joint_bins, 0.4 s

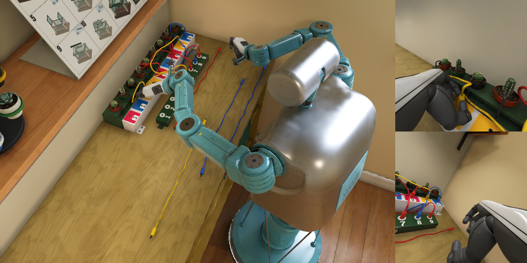R joints 88 55 -84 127 20 -96 107, 566 -267 942, 43 -4 -90, 74 -56 38, 27, tips 16 18 106, 16 77 108, 6 43 74. L joints 82 -2 -77 46 9 -80 147, 755 95 868, 70 -13 -70, -21 -98 -3, 5, tips 17 -33 105, 18 -64 106, 7 -43 72. Torso joints 225. Base. Camera -114 737 2035, 38 -44 -81, -75 -66 0

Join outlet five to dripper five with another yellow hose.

128 128 128 128 128 128 128 73 128 128 128 128 128 128 128 128 128 128 128 128 128 128 128 128 32 128 136 131 127 122 131 128 128 131 128 128 128 128
